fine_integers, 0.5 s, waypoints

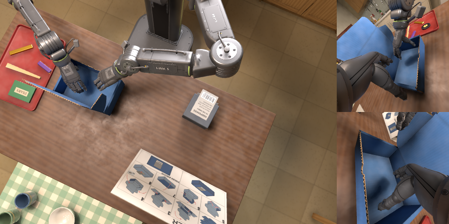R 515 -111 70, 0 0 -100, 70 72 0, 81, tips 15 -9 103, 18 89 104, 3 87 106, -11 90 102, -23 87 86. L 475 37 160, 5 -7 -100, -65 75 -9, 81, tips 12 11 103, 18 -88 105, 3 -89 105, -10 -90 102, -23 -85 87. Base. Camera 607 341 1047, -12 -5 -99, -41 91 1
51536,-11083,6958,11766,29083,11,8060,1456,-892,10349,1761,8882,10433,259,8737,10590,-1087,9007,10243,-2330,8675,8638,47498,3720,15969,-10905,29191,-1355,8060,1221,1067,10316,1755,-8819,10454,306,-8927,10478,-1014,-8992,10241,-2315,-8505,8728,0,0,0

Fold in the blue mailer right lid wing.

50915,-18265,14388,9864,28963,3264,8060,1327,-943,10398,1757,8879,10452,325,8967,10551,-1085,8954,10247,-2358,8706,8621,51525,-2862,8559,-12171,28992,6,8060,1228,1037,10304,1839,-8951,10396,320,-8917,10469,-1008,-8996,10243,-2385,-8746,8576,-8,-11,-3
